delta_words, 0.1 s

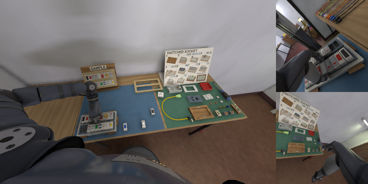R 528 304 122, 0 100 0, 46 0 89, 96, tips 15 -12 123, 21 106 124, 4 106 125, -13 107 122, -28 104 102. L -280 613 244, 3 100 -2, -14 2 99, 42, tips 14 -18 124, 24 -75 126, 7 -75 126, -10 -42 57, -22 -41 52. Base. Camera 656, 0 80 60, 100 0 0

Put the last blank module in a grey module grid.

R right 0 L right 2 up 14 away 1 tipaway 0 open 7t500504500i500496500m500496500r500500500l501500501 B500500500
